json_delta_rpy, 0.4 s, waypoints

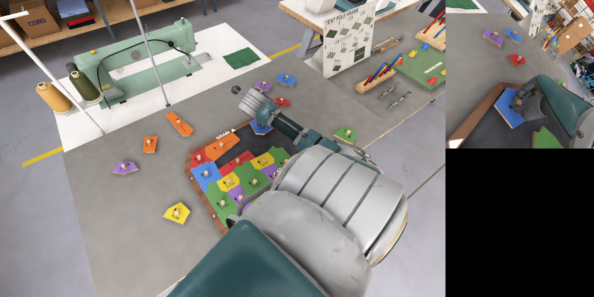R 347 -524 50, 0 1 -100, -7 -100 -1, 3, tips 15 37 124, 24 55 126, 6 55 125, -10 43 56, -22 41 51. Base. Head -44 59. Camera 100 -53 696, 37 -35 -86, -70 -72 0

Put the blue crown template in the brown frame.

{"arm": {"position": {"x": -0.2, "y": 0.6, "z": -15.4}, "rotation": {"roll": 0.1, "pitch": 0.1, "yaw": 0.6}, "grip": 0.00, "thumb": {"thumb_x": 1.9, "thumb_y": 11.5, "thumb_z": -3.9}, "index": {"index_x": -2.1, "index_y": -8.3, "index_z": -3.1}, "middle": {"middle_x": -0.1, "middle_y": -4.5, "middle_z": -2.2}, "ring": {"ring_x": -0.4, "ring_y": -0.5, "ring_z": -0.2}, "little": {"little_x": 0.6, "little_y": -0.5, "little_z": 0.4}}, "base": {"forward": 0.1, "left": 0.0, "turn_left": 0.0}}
